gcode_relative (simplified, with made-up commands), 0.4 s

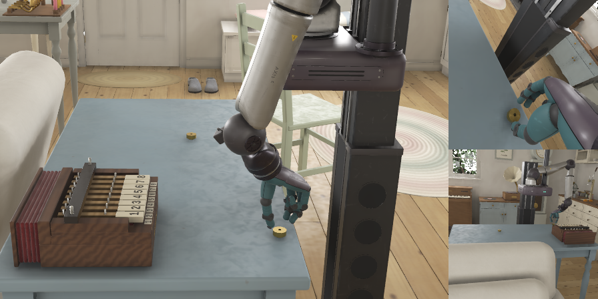R 123 232 820, 0 0 -100, -82 -58 0, 34, tips 15 22 124, 24 71 126, 6 72 125, -10 40 66, -21 39 59. Base. Camera 296 1425 1431, -5 -93 -36, -100 4 2

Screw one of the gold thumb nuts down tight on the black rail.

G91 G1 X0.7 Y0.1 Z-10.5 A0.0 B0.0 C0.0 S34.3
